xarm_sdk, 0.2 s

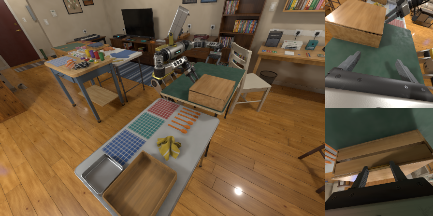R 408 -151 124, 65 4 -76, -6 100 0, 60. L 410 176 171, 5 -82 -58, -100 -7 1, 100. Base. Camera 899 -1179 728, -52 57 -63, 78 63 -7
right.set_servo_cartesian([408.4, -151.2, 123.8, 179.9, 40.3, -176.6])
right.set_gripper_position(463)
left.set_servo_cartesian([409.7, 175.9, 170.7, 179.4, -54.9, -85.7])
left.set_gripper_position(771)
base.move(0.0, 0.0, 0.0)

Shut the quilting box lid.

right.set_servo_cartesian([408.4, -152.6, 120.9, 180.0, 39.8, -176.6])
right.set_gripper_position(385)
left.set_servo_cartesian([409.8, 175.7, 170.6, 179.4, -54.8, -85.7])
